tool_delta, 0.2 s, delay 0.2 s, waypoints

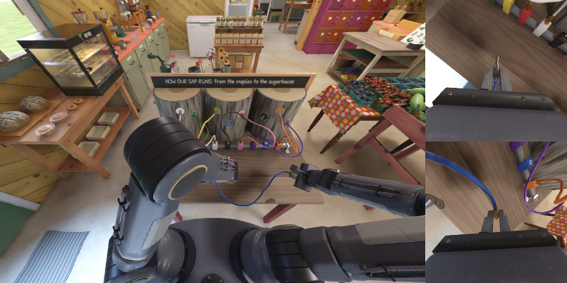R 397 645 326, -1 84 55, 40 -50 77, 12. L -16 624 324, -30 86 42, 83 3 55, 14. Base. Head 0 50. Camera 772, 0 77 64, 100 0 0

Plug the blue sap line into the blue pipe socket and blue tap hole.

R514516495493517530488 L513537482489499516486 B500500500
